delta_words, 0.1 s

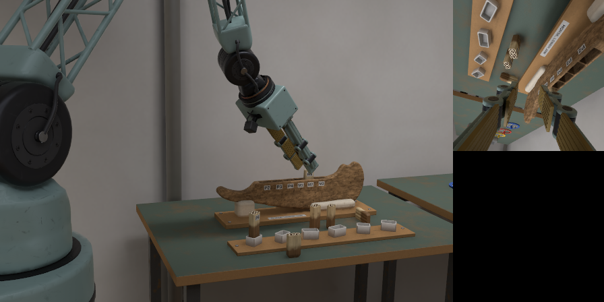R 203 338 1500, 52 77 37, -58 0 82, 40. Base. Camera 516, 0 20 98, 100 -1 0

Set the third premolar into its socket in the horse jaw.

R right 3 down 15 near 17 ccw 4 tipright 1 B500500500
